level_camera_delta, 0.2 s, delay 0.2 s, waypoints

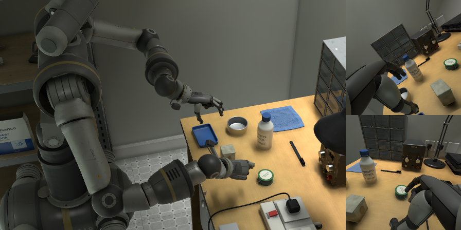R 131 1251 1166, 0 81 59, 100 0 0, 42, tips 13 2 98, 12 76 99, 5 37 62, -9 33 55, -18 32 50. L 56 1192 1360, 33 93 -13, -93 30 -21, 62, tips 12 -2 105, 20 -76 106, 6 -77 105, -8 -34 56, -17 -32 50. Camera 1352, -4 65 76, 100 6 0

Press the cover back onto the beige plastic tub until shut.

done
